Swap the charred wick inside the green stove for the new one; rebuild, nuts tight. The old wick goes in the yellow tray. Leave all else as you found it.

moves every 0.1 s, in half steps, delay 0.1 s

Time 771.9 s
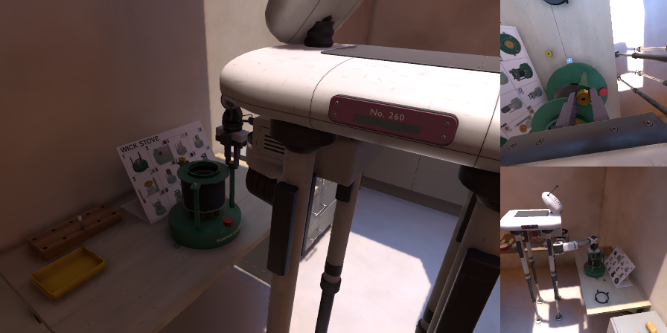C526 R489624507500600500586500449024e576565483

R501500503501374498500
R501500503501374498500
R501500503501374498500
R501500503501374498500
R501500503501374498500
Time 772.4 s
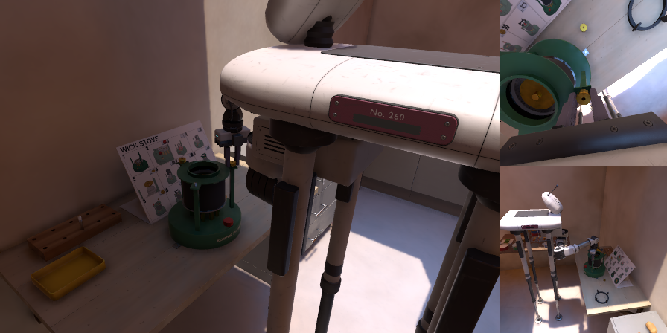C526 R489624507500600500583500556024e576575486

R501500503501372498500e499504502
R501500503501374498500
R501500503501374498500e498508503
R499500502501374498500e497492501
R499500502501374498500e497490501
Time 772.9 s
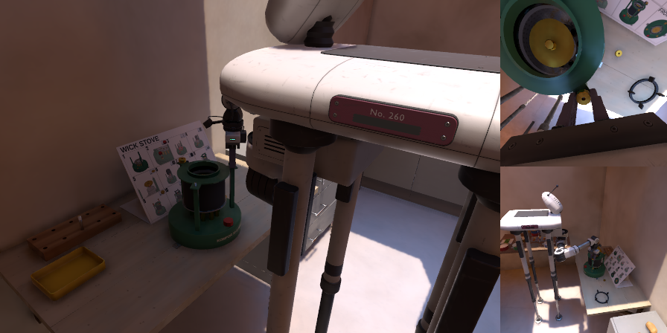C526 R489624507500600500485500599024e576579487

R499500502501376498500
R499500502501376498500e500496500
R499500502500376500500e505492496
R499500502500376500500
R499500502501374498500e501492498
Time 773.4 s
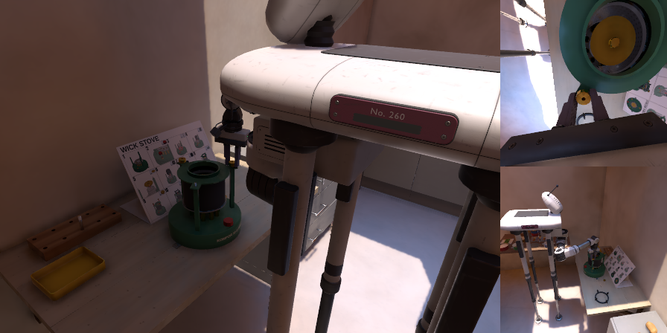C526 R489624507500600500404500529024e576578487

R499500502500382500510
R500500500500426500507
R502500501501472498500
hold
R500500500500500500500
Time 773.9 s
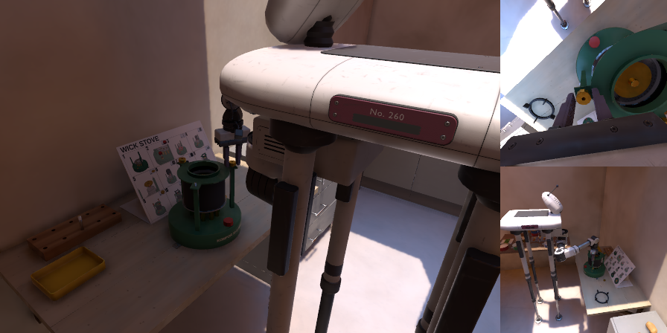C526 R489624507500600500412500453034e576579487

hold
hold
hold
hold
R500500500500546500500e500480496
R500500500500594500500
